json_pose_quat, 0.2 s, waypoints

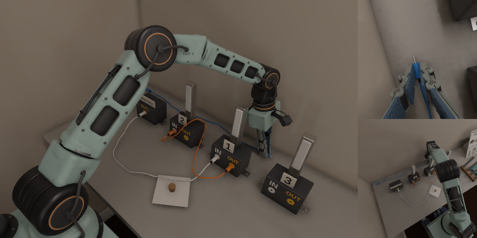R 631 -212 23, 9 -21 -97, -99 4 -10, 11. Camera -37 -382 643, 60 51 -62, 65 -76 1
{"arm": {"position": [0.631, -0.212, 0.023], "rotation": [0.039, 0.685, -0.720, 0.106], "gripper": 0.011}}

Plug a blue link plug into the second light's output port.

{"arm": {"position": [0.632, -0.212, 0.020], "rotation": [0.038, 0.685, -0.720, 0.107], "gripper": 0.000}}
